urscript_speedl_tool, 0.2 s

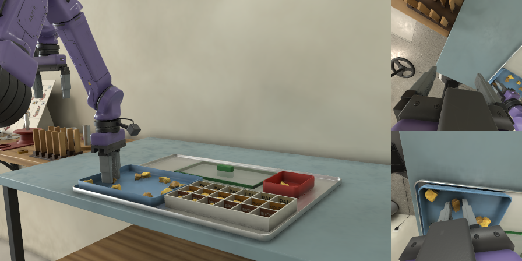R -236 302 1065, 0 100 -1, 33 1 94, 28. L -454 97 1299, 0 100 0, 95 0 -33, 94. Base. Camera 327, -1 17 99, 100 3 0

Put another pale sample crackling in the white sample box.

speedl(in_tool([0.001, 0.003, 0.004, 0.00, 0.00, 0.00]), a=5) # right
rq_move(188) # right
speedl(in_tool([0.000, 0.000, 0.000, 0.00, 0.00, 0.00]), a=5) # left
rq_move(0) # left
set_base([0.000, 0.000, 0.00])
